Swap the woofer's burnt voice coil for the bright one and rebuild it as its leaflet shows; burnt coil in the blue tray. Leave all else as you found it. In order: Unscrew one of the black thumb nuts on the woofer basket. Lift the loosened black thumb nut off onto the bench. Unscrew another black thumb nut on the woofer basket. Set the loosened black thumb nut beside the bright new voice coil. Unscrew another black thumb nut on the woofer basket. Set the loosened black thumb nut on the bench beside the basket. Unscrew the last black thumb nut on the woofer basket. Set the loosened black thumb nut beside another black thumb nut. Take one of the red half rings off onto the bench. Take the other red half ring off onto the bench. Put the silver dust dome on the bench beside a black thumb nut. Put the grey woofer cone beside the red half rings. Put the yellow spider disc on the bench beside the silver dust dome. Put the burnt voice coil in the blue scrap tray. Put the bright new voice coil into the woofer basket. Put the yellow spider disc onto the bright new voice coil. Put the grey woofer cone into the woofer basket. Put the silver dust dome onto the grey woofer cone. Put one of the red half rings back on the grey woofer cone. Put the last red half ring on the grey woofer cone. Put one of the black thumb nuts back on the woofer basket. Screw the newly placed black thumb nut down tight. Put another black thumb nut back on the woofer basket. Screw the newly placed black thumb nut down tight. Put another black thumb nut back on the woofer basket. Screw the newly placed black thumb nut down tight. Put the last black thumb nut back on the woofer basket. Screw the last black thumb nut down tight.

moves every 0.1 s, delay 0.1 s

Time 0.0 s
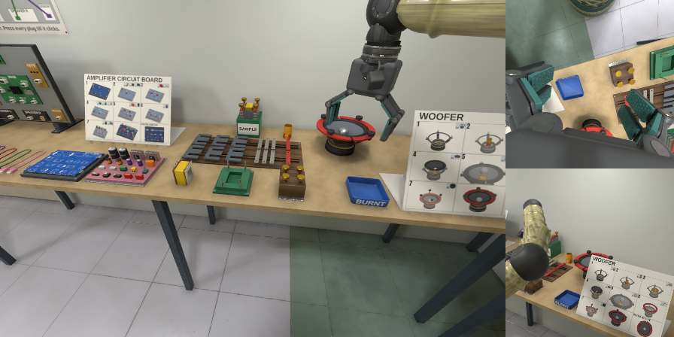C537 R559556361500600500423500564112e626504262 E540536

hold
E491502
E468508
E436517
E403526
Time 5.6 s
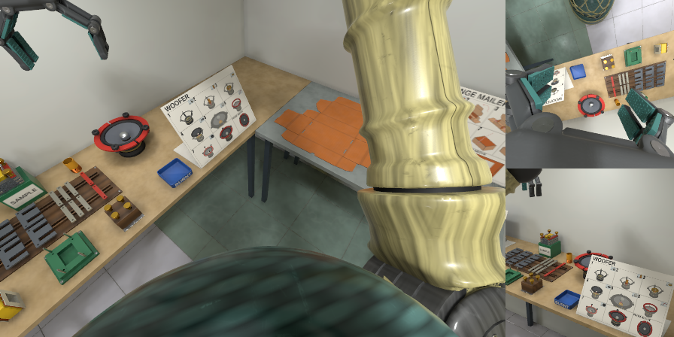C552 R412548348500600500406500466112e532497355 E481552

R499481499e500481500
R499481499e499481500
R500481500e500481500
R500482500e500481500
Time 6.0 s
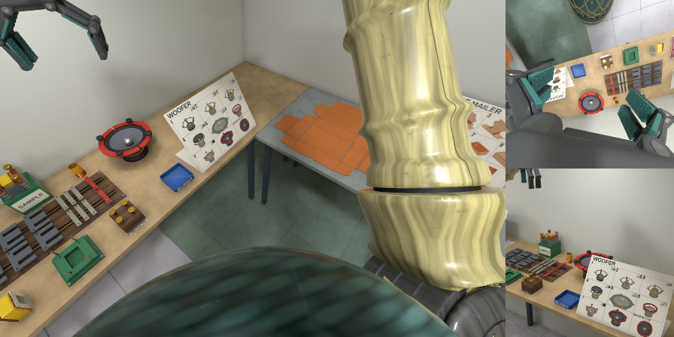C552 R412548348500600500406500466112e532496355 E481552

R500483500e500482501
R500486500e500483502
R500490500e500487501
R500494500e500492500
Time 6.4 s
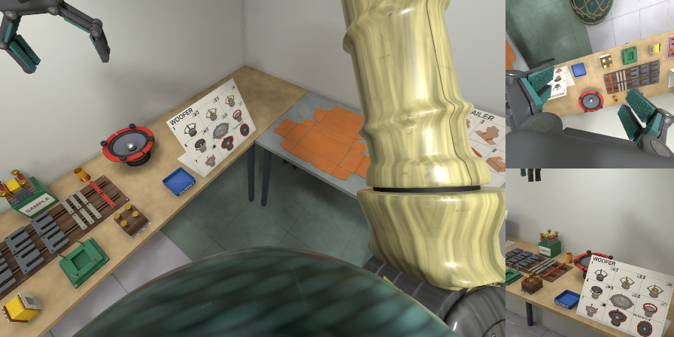C552 R412549348500600500406500466112e532498355 E481552

R500497500
hold
hold
hold
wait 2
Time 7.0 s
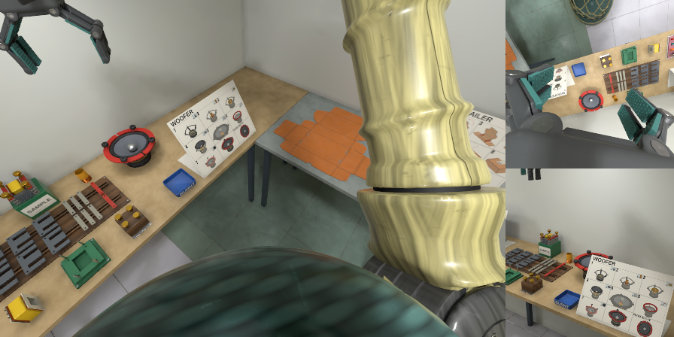C552 R412550348500600500406500466112e532497355 E481552

R499501501501501500500
R499503502503502500500
R499504504504503500500
R499505505504504500500e499500500
R498507506505505501500e499501501
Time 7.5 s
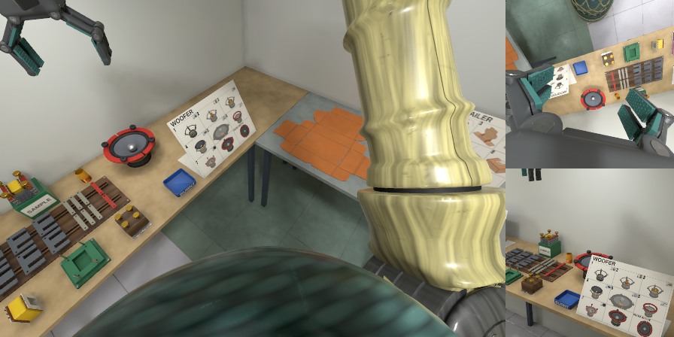C552 R412551350500600503405501469112e532496354 E481552

R497508508506506501500e499499499
R497509509507506501500e498497498
R497509509508507501500e498497498
R497510510510508502500e498497498
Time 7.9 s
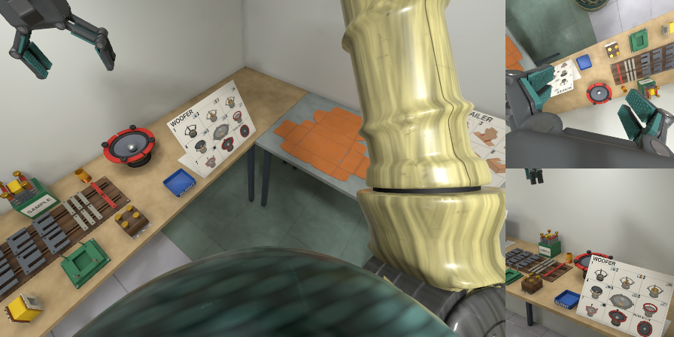C552 R411555353500599512403502477112e531496354 E481552

R497511512511508503500e499497497
R497511513511508504500e498496497
R496511514511508504500e498496497
R496511514512508505500e497496496
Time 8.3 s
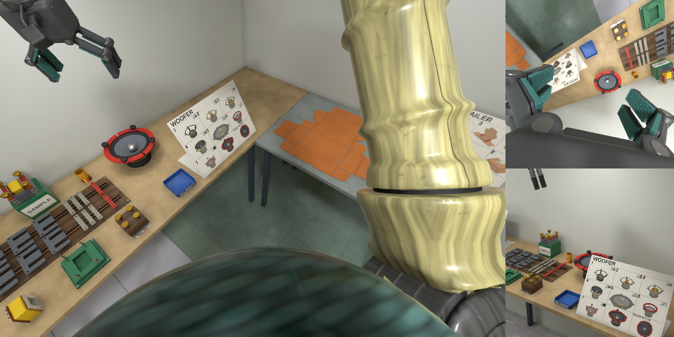C552 R409560358498596527400501490112e530495353 E481552

R495512515513509506500e497496496
R495510514513508507500e497496496
R495510515513508508500e497496496
R495509514513507509500
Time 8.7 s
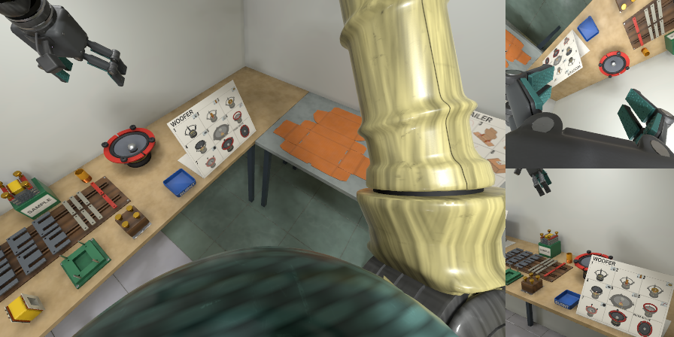C552 R407565365494589545400492503112e529493352 E481552

R494508513514506510500
R493508512514505511500
R492508511513504512500
R492508509512503513500e497495496
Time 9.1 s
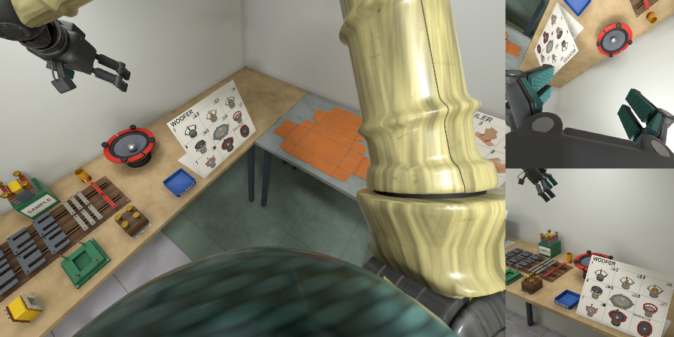C552 R405569371487577563403476509112e527491350 E481552

R492508507510501514500e497494494
R493508505509501515500e498494495
R495508504506502515500e498495496
R496509505503503515500e498496496
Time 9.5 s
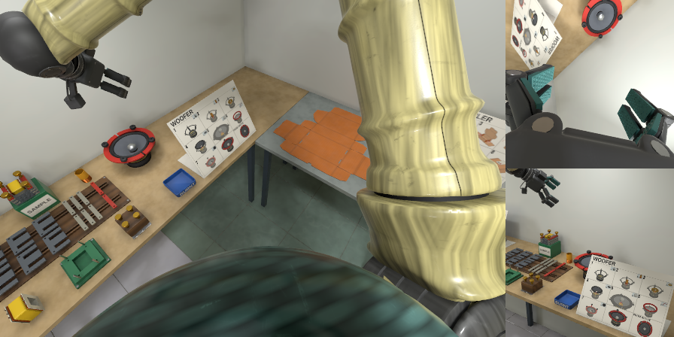C552 R401573375475562575411455507112e525489348 E481552

R498511506501503516500e499497496
R500512507499504516500e499497497
R502512508497506516500e499497498
R502512508496506517500e499498498
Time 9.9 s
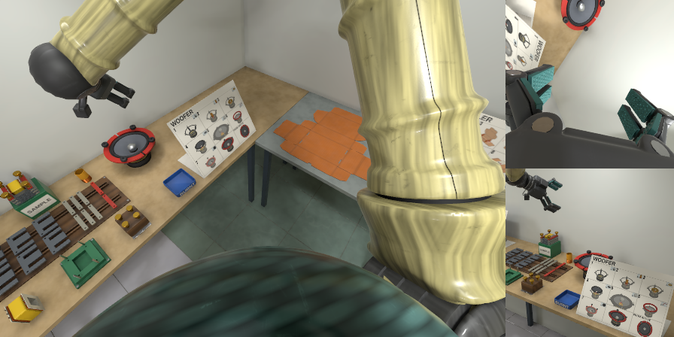C552 R400578378465553577425435511112e525488346 E481552

R503513508495506517500e500498497
R504514507494505516500e500497497
R505514507493505516500e500497498
R506514507492505516500e500497498
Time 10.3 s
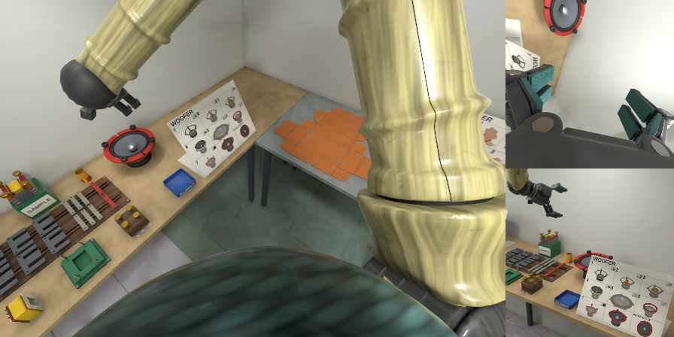C552 R402583381459549577446419523112e524487345 E481552

R506515506492505516500e500497497
R507515505491505516500e499498497
R508515505490505515500e500497497
R509515505490505515500e500497497
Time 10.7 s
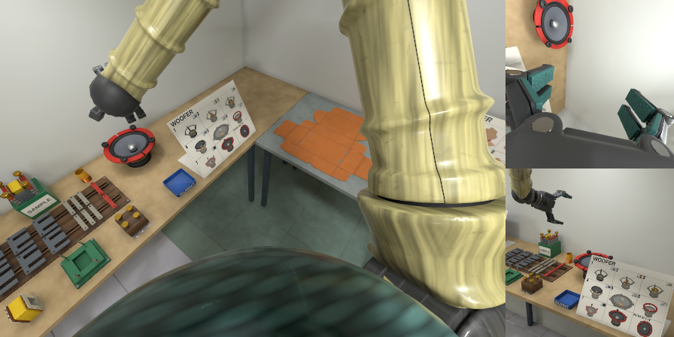C552 R404590384453548574469412537112e524486344 E481552

R509516504489505514500e499498498
R508516503488504514500e500498498
R508516503488504514500e501498498
R508515502487503513500e502498498
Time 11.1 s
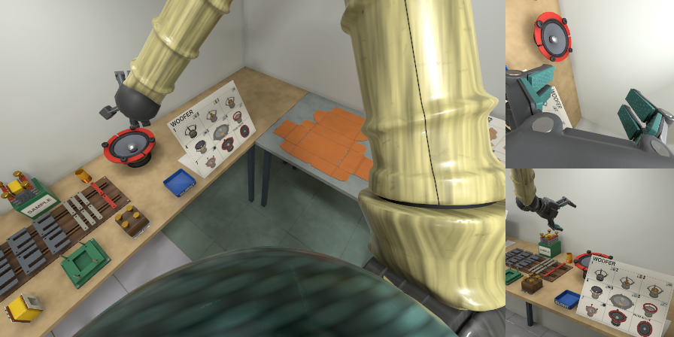C552 R408597386447549570492416553112e524485343 E481552

R508515501486502512500e504497499
R509515500485503511500e504498499
R510516499484503510500e505498499
R510515498484502509500e506498500
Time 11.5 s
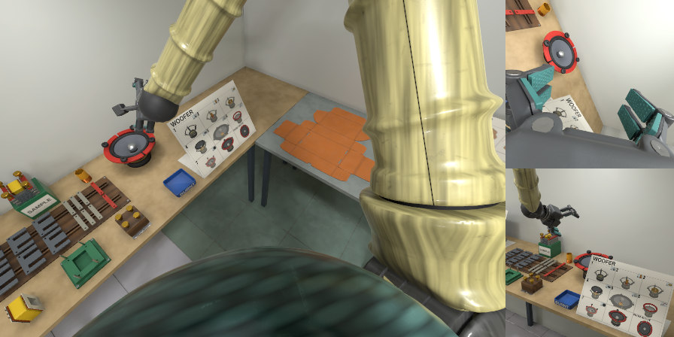C552 R412604387441552562510429570112e525484343 E481552

R509514496483500507500e508499501
R507513492481496505500e512500503
R504510488482492503500e517502505
R504508487485489499500e519504507
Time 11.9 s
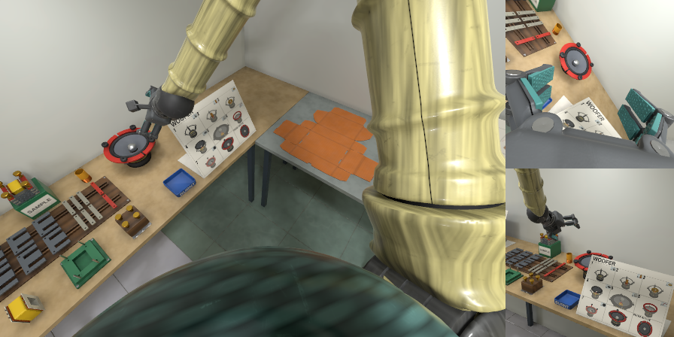C552 R415611385435560546516451586112e529484344 E481552

R506506486487487497500e520505508
R509505487489488495500e521505508
R513505490490489493500e521506507
R517506493491489492500e520506507
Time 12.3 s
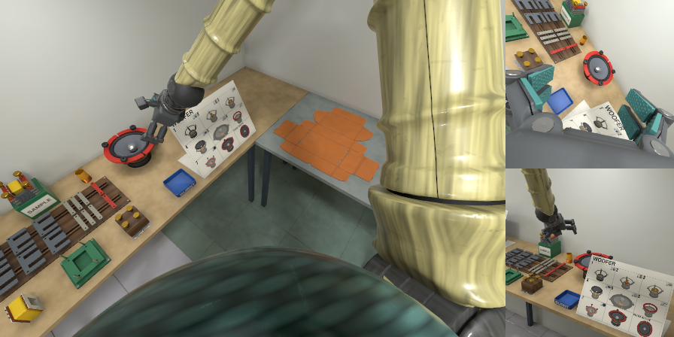C552 R419614379432570522500470595112e538486347 E481552

R521507495492491491500e519506506
R524507498493493490500e518506506
R527508500494494488500e517506506
R529508503495494488500e516505505
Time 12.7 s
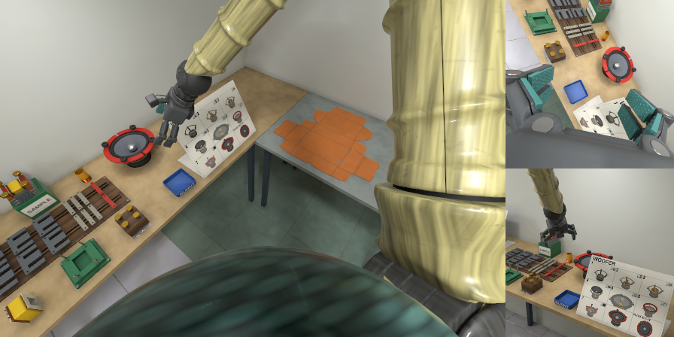C552 R427617377440580504483483597112e546488349 E481552

R530508505497495488500e515505504
R531507507498497487500e515505504
R532506508498498487500e513504503
R531505510499499488500e512504502
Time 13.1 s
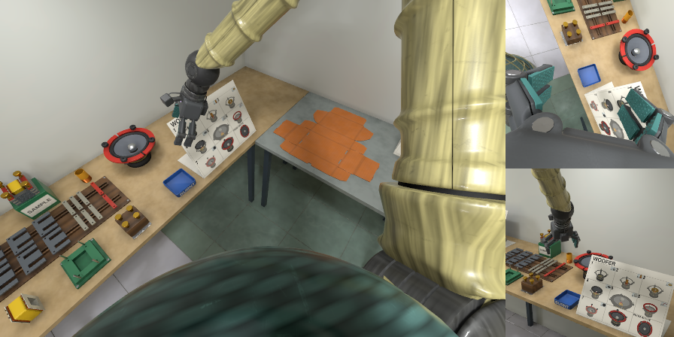C552 R441620379455589496474492596112e554491352 E481552

R530504511500499488500e511504502
R529503512500500488500e510504502
R528503512500501489500e509503502
R527503511501501489500e508503502
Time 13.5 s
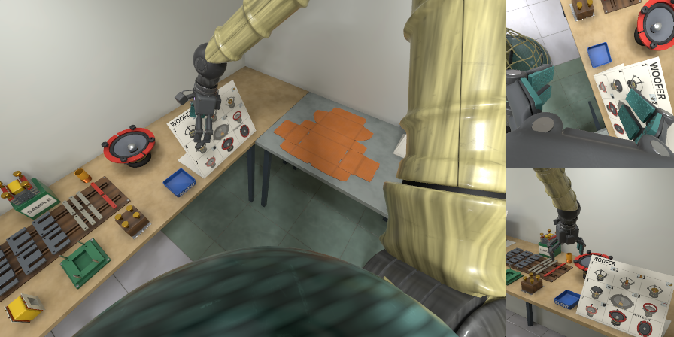C552 R455622384472596494473498596112e560493353 E481552

R525501511502501490500e507503501
R523500511502501491500e507503501
R521500510501501492500e506502501
R519500509501501493500e504502501
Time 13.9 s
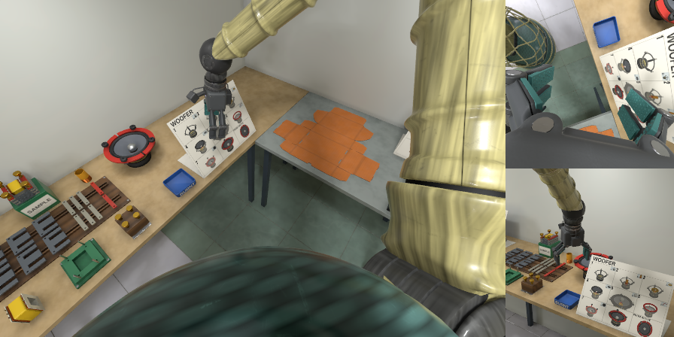C552 R468623390488599497474500597112e565495354 E481552

R517500509502501493500e504502501
R514500507502501494500e503502501
R511500505501501495500e502501500
R509499504501501496500e501501500
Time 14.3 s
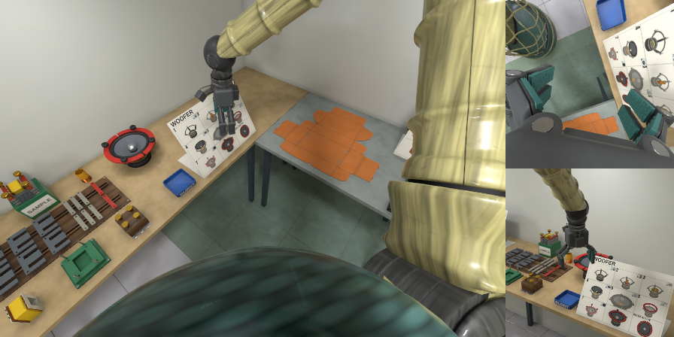C552 R474623393496600499475500597112e566496354 E481552

R506499503e502500500
R503499502501500499500e501500500
R501500501500500499500
R500500500
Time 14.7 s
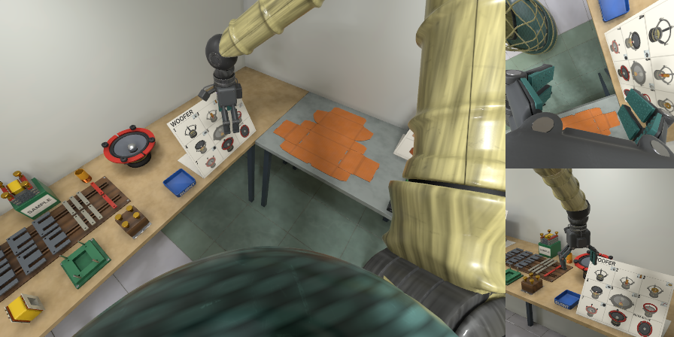C552 R477623395499600500476500597112e567496354 E481552

hold
hold
hold
B503500505
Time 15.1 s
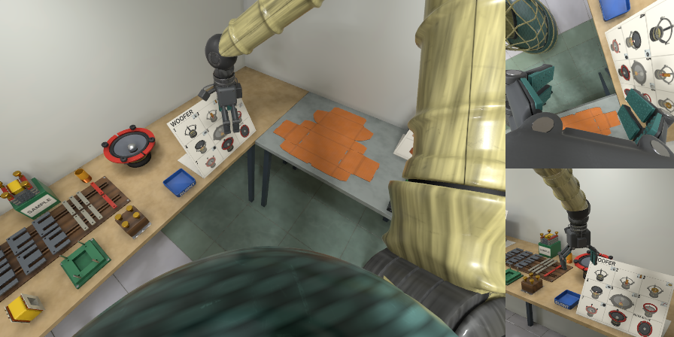C552 R477623395500600500476500597112e567496354 E481552

B511500515
B521501529
B529501542
R495503502 B537502552
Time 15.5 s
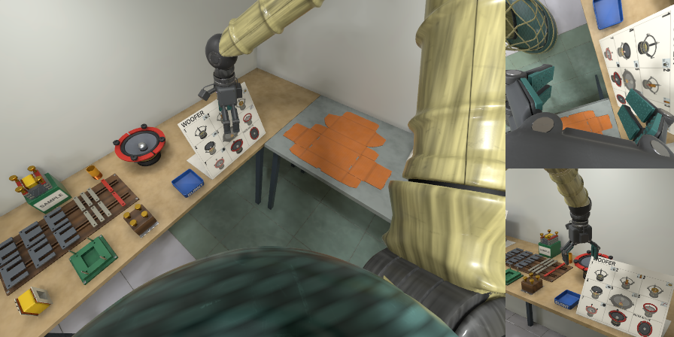C552 R477623395500600500476500597112e567496355 E481552

B544502561
B548503567
R498500501 B551503572
B551503572
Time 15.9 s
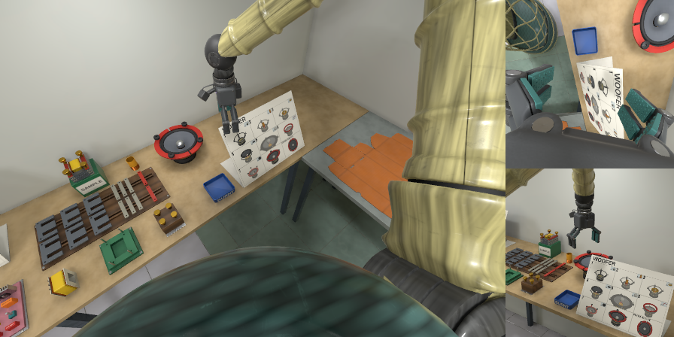C552 R477623395500600500476500597112e571496350 E481552

B550503570
B547503566
B542503559
B535502549
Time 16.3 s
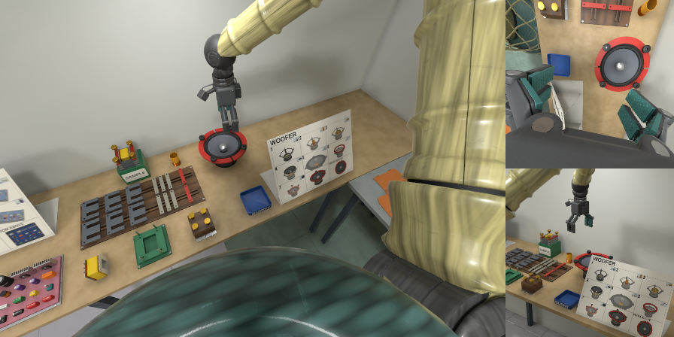C552 R477623395500600499476501597112e571496350 E481552

R501499498 B527501536
R503498497 B517501524
B507501511
R503498497
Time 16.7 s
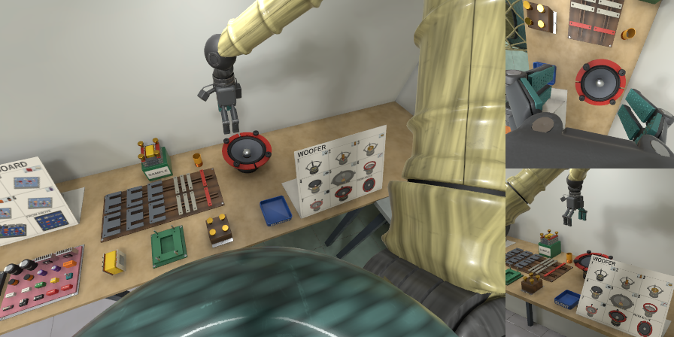C552 R477623395500600499476501597112e567496354 E481552

R502498498
hold
hold
hold
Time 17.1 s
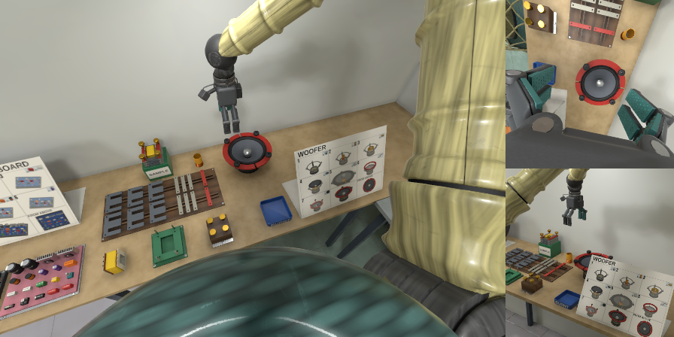C552 R477623395500600500476500597112e567496354 E481552

hold
hold
hold
hold
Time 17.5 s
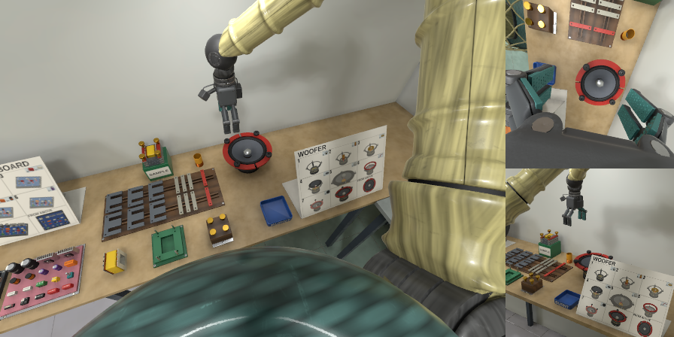C552 R477623395500600500476500597112e567496354 E481552

R500509500 B500500500
R501519499
R502531499e492513510
R502541499e490518514
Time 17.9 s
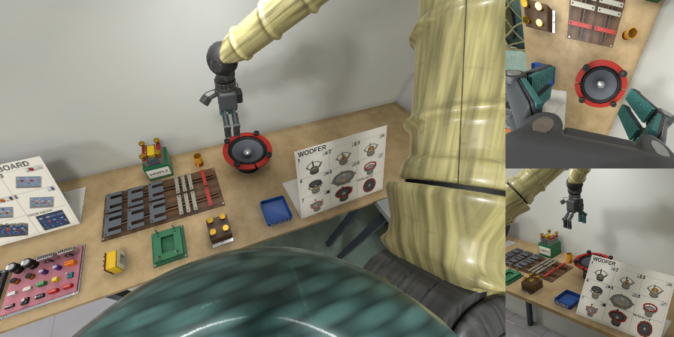C552 R478628395500600500476500597112e565497356 E481552

R503548499e486521516
R502548499e484521515
R501545499e484522514
R501541499e485519512
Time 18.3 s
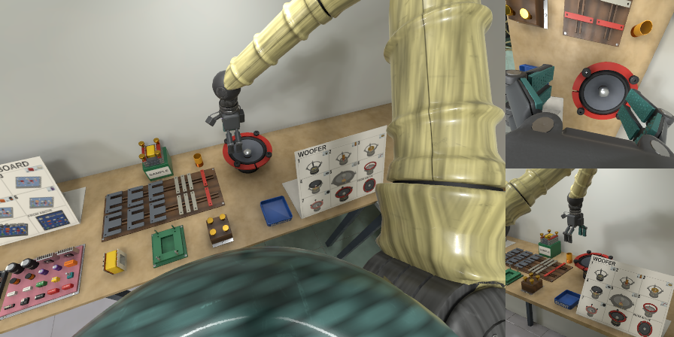C552 R479649394500600499476501597112e560506362 E481552

R500531500e488517510
R500520500e492511506
R500509499e496504502
Re499501501
